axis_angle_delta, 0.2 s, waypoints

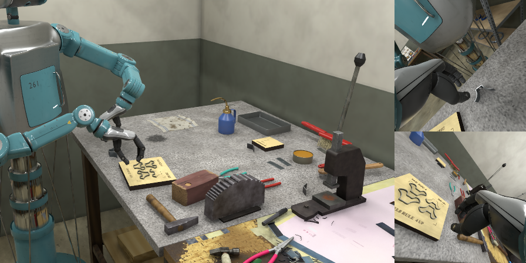R 508 -69 111, 27 6 -96, 85 45 26, 24, tips 15 27 124, 24 67 125, 7 66 125. L 313 141 89, 3 0 -100, 77 64 2, 24, tips 16 -27 124, 23 -66 125, 7 -66 125. Base. Camera 1104 -1279 717, -27 90 -35, 96 29 2

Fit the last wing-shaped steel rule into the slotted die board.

right position: -1.6 -6.1 1.3; rotation: 0.12 -0.68 -0.73 8.3; gripper: 2.5; thumb: 0.0 0.1 0.0; index: 0.0 0.0 0.0; middle: 0.0 0.0 0.0
left position: -1.3 -0.4 -1.5; rotation: -0.06 0.72 -0.69 2.2; gripper: 2.4; thumb: 0.0 0.1 0.0; index: 0.0 0.0 0.0; middle: 0.0 0.1 0.0
base: 0.0 0.0 0.0
